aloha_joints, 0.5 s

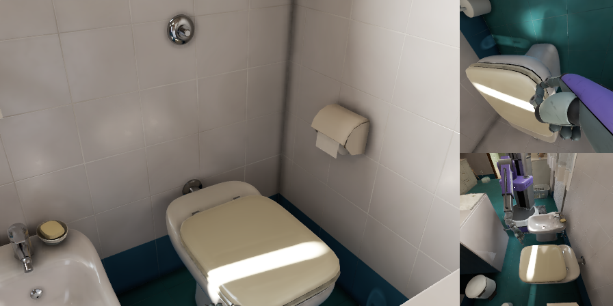R joints -28 54 143 93 -35 65, 588 438 444, 36 92 17, 6 16 -98, 0, tips 32 78 94, 29 110 116, 5 29 74, -8 26 69, -19 29 64. Torso joints 383. Camera 538 -154 1115, 7 86 -50, 100 -8 0
[-0.497, 0.948, 0.143, 1.620, -0.615, 1.143, 0.00, 0.032, 0.078, 0.094, 0.029, 0.110, 0.116, 0.005, 0.029, 0.074, -0.008, 0.026, 0.069, -0.019, 0.029, 0.064, 0.383]

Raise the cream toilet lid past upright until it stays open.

[-0.512, 0.939, 0.171, 1.647, -0.609, 1.132, 0.00, 0.032, 0.078, 0.094, 0.029, 0.110, 0.116, 0.005, 0.029, 0.075, -0.008, 0.026, 0.068, -0.018, 0.029, 0.064, 0.383]
